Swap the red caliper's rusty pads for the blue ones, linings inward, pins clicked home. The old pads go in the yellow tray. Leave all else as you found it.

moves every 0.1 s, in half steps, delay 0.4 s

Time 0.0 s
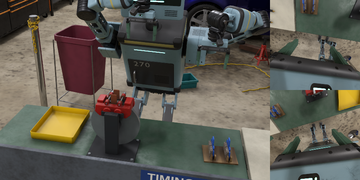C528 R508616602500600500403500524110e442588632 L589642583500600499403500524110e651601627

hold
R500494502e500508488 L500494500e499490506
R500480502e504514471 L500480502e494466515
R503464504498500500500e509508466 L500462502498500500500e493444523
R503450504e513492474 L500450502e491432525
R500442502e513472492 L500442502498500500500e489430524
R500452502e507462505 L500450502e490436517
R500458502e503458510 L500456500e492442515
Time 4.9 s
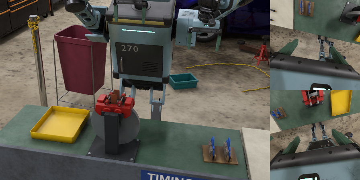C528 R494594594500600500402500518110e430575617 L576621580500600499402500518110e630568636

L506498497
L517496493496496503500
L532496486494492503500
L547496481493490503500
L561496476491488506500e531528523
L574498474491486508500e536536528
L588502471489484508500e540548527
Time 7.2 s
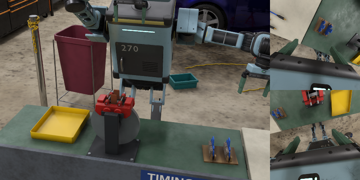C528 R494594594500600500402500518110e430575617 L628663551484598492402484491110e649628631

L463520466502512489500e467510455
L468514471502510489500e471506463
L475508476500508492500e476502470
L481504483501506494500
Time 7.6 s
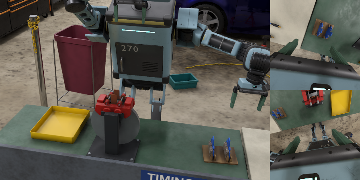C528 R494594594500600500402500518110e430575617 L619674541492600498400492502110e641636617

L490500492499504496500
L497500496
hold
hold
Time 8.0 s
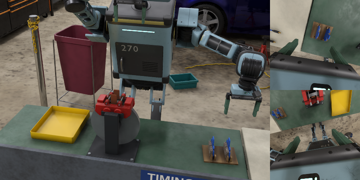C528 R494594594500600500402500518110e430575617 L613677535499600500400499509110e635638609

hold
R494528491496500501460e481498508 L500530500500500500460
R486556482492500501460e466494515 L500558500500500500460
R481576475488500502460e457492520 L500566502502500500460
R478586472486500503460e459496518 L500554500500500500460
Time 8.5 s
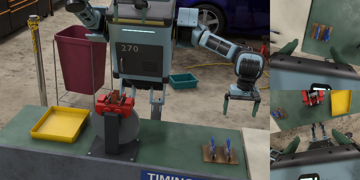C528 R494594594500600500402500518110e430575617 L612676534500600500401500510110e633638607

R476592470486500503460e462516503 L500534500500500500460
R476592470486500503468e466532492 L500514500500500500462
R478590470484500503500
R478594472484500503500
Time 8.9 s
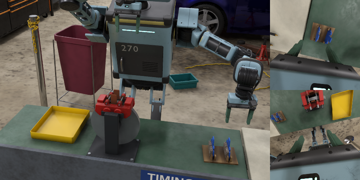C528 R491609589499600492402500518064e422574621 L612689535500600500401500510064e633642609

R478592472486500503500
R478590472486500503500
R478590472486500503500
R478588472486500503500
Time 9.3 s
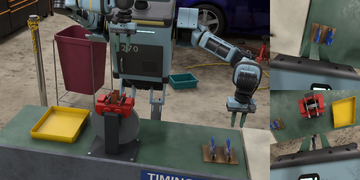C528 R486627583497598482402500518032e416580619 L612691535500600500401500510026e633643609

R481576475488500502500
R486556482490500502500
R492530491
R498510498
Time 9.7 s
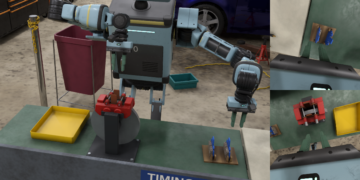C528 R481650576494596471402500518032e411592615 L612691535500600500401500510026e633643609

R500500500
hold
hold
hold
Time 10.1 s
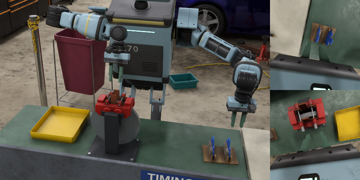C528 R479658574494594467402500519032e409596615 L612691535500600500401500510026e633643609

hold
R494516491
R490534479
R487542476
R490542478500500498500
R492540481
R495534487
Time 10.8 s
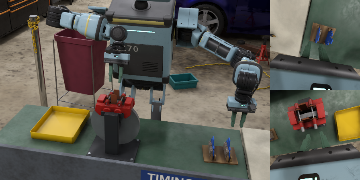C528 R479659573494594467402500518032e409596614 L612691535500600500401500510026e633643609

R499520492
hold
hold
R500500500500500500468
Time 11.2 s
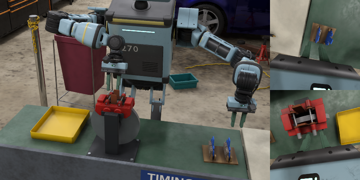C528 R476669568494594467402500519032e409603613 L612691535500600500401500510026e633643609

R500500500
hold
hold
R501500504
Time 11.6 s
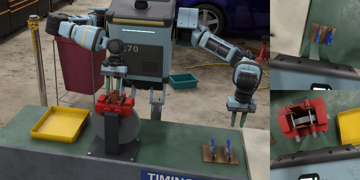C528 R476671567494594467402500519032e409604612 L612691535500600500401500510026e633643609

R504500522
R508500541
R511498557
R512498563
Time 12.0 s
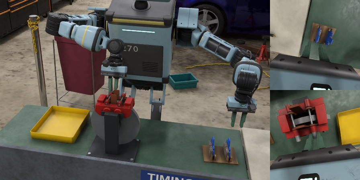C528 R476671567494594467402500519013e409604612 L612691535500600500401500510026e633643609

R511498561
R511500559502500500500
R512504555498500500500
R508506543494500501500
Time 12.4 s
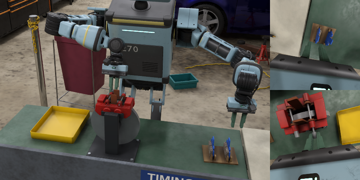C528 R477671572494594466402501519013e408603613 L612691534500600501401500510026e633643609

R504504522494500501500
L500500498
hold
hold
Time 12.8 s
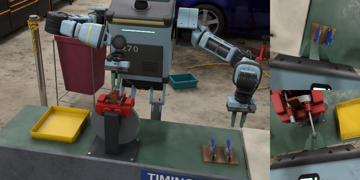C528 R479671585494593464402501519013e408602613 L612690535500600500401500510026e633643609

hold
R500500500500500500520
hold
hold
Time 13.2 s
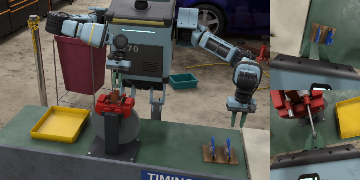C528 R480671586494593463402501519013e409602613 L612690535500600500401500510026e633643609

hold
R502486498e503482504
R503462495e500470508
R512454479502500500500
R530466454504500499500
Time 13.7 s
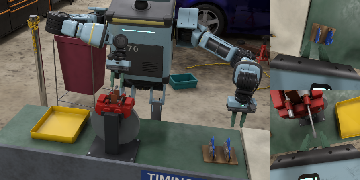C528 R480671586494593463402501519033e409602613 L612690535500600500401500510026e633643609

R540482433504500499500
R542494429506500499500
R533506439
R520518454
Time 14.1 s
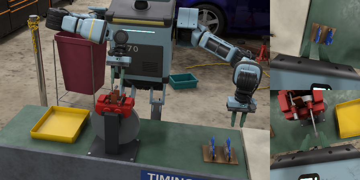C528 R482664583494593464402501519033e412598613 L612690535500600500401500510026e633643609

R508530468500500500500
R500538478
R497530484
R499514494
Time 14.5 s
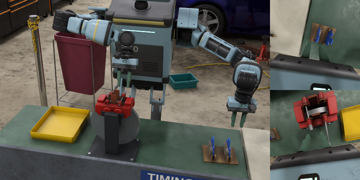C528 R489663570494594467402500519033e419600609 L612691535500600500401500510026e633643609

R500502500
hold
R500500500500500500468
hold
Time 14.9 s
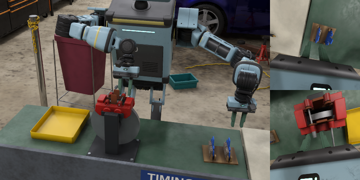C528 R490670564494594467402500519033e421604607 L612691535500600500401500510026e633643609

hold
hold
hold
hold
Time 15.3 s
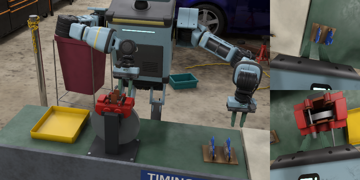C528 R490670565494594467402500519027e421604607 L612690535500600500401500510026e633643609

R502500512
R506500529
R510500551
R512498565
R513498567
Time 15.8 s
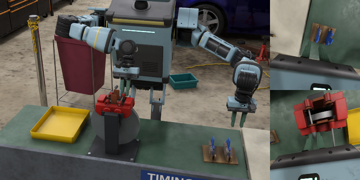C528 R490670564494594467402501519013e421604607 L612690535500600500401500510026e633643609

R512500565e504490501
R512504563500498500500e508490500
R513506559496498501500e510488500
R507504537e508496499
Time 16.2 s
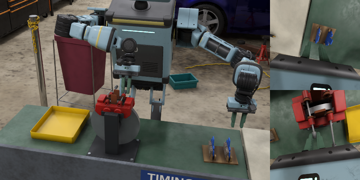C528 R491670571494594465402501519013e421603607 L612691534500600501401500510026e633643608

R502502512498500500500
hold
hold
hold
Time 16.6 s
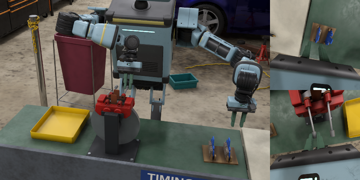C528 R493671583494593463402501518013e422601607 L612690535500600500401500510026e633643609

R500500502
hold
R500500500500500500520
hold
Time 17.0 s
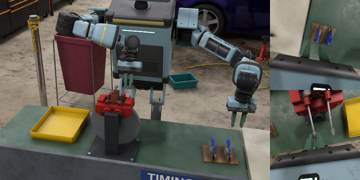C528 R494671584494593463402501518013e422601607 L612690535500600500401500510026e633643609

hold
hold
R500484498 L498512500
R497454493 L494532503
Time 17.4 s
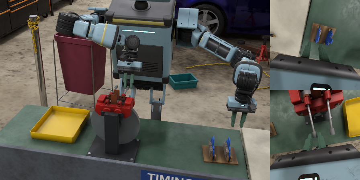C528 R494671584494593463402501518025e422601607 L612690535500600500401500510026e633643609

R496444489500508500492 L494546503
R493458485503522495500 L494548503
R492472481505532493500 L496538503
R490478478507534493500
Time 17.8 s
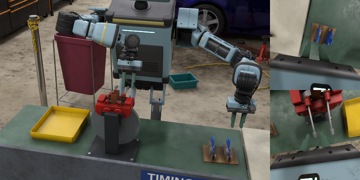C528 R493669583494593463402501518033e422601607 L611692535500600500401500510026e633643609

R489478476507536493500
R487478474504536491500
R489478474504536491500
R489478474505534493500 L500500500
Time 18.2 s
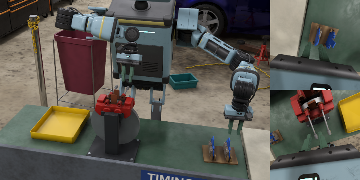C528 R492660580491594467406503535025e421597609 L610701536500600501401500511026e633647609

R489480474505534493500
R489482474505536493500e506492501
R489486472504536491500e506492501
R488486470504534491500e504498499
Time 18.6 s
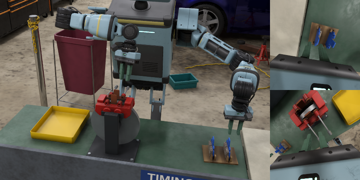C528 R489655574489596474419507559025e421596609 L610701536500600500401500510026e633647610

R488490468507534493500
R487492466507536493500
R487494466505536493500
R487498466504534491500
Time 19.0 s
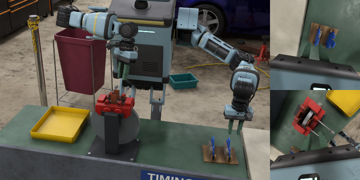C528 R486651567489598482441508580025e422595609 L610701536500600500401500511026e633646610

R488500468504534491500
R488502470505534493500
R490508469505536493500
R490512467505536493500
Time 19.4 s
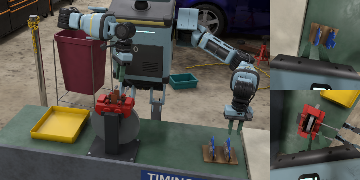C528 R484650561490599489462507592025e424596608 L610701535500600500401500510026e633647610

R487514466504534491500
R490518467504534491500
R493518473505532493500
R494516479503526495500
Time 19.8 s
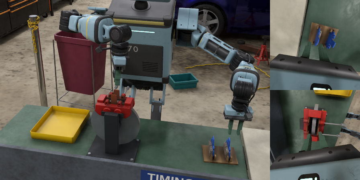C528 R482651554494600495488504599025e426599607 L610701536500600500401500510026e633647610

R495510485501518496500
hold
hold
hold
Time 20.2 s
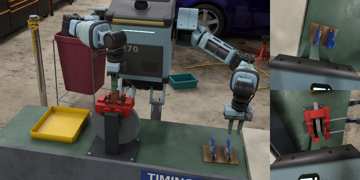C528 R480655547500600500515500599025e429603605 L610701535500600500401500510026e633647610

R500500500
hold
hold
hold
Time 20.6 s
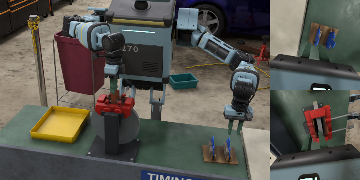C528 R479655546501600500519500598025e429604605 L610701535500600500401500510026e633647610

R500524500 L490518502
R500546500 L482538503498502498500
R500554500 L484548503
R500546500500500498476 L494546501
R500530500 L500546500
L500542500
L500524500
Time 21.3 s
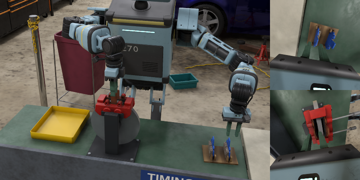C528 R479662546501600500518500598025e428608604 L608706536501600500401501511026e632649610

hold
hold
L500498500500500500474
hold
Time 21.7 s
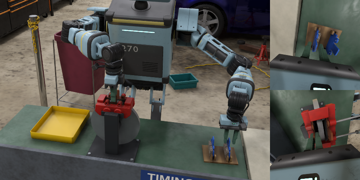C528 R479667546502600500518500598005e427610604 L607715536500600499401500512026e631652610

L500500498
hold
hold
hold
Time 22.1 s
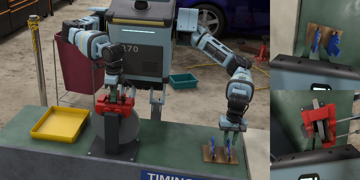C528 R479667546502600500518500598005e428610604 L608716536500600499401501511024e631652610

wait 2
R500470500 L500470500e506482499
R500440500 L498440500e510472498
R500418500500500500500 L494416499500508500500e509468496
R493420503 L488414500502518502500
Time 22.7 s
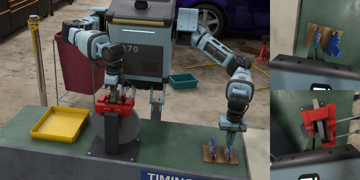C528 R479667546502600500518500598005e428610604 L608716536501600499401501511005e630652610

R463426507506500499500 L483402495500524502500
R427440514512500498500 L477396494500528500500
R406456518514500497500 L462398495500530500500
R402466522514500497500 L448404495500528500500
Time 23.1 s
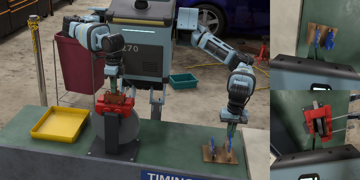C528 R479654546501600500518499598005e429605605 L607703536501600500401501516005e632648609

R405488534516500499500e440496526 L438416497500528500500e478468468
R409510546518500499500e432504529 L431424499500528500500e480454467
R417532556518500497500 L423430500500532500500e475444466
R426546561518500497500 L416436499500536500500e471442467
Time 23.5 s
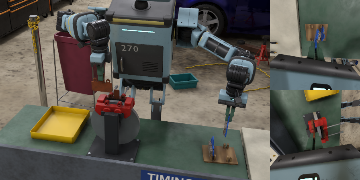C528 R463642549503600508518491598005e422599608 L600681535500600500407500536005e631642606

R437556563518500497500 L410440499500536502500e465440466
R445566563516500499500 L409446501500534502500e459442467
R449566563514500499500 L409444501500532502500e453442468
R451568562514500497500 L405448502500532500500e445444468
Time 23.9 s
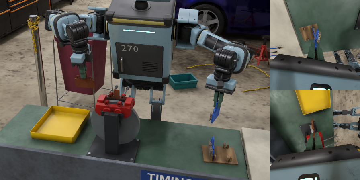C528 R445646559505598520518479596005e407600614 L584665534501600500417501556005e626633598

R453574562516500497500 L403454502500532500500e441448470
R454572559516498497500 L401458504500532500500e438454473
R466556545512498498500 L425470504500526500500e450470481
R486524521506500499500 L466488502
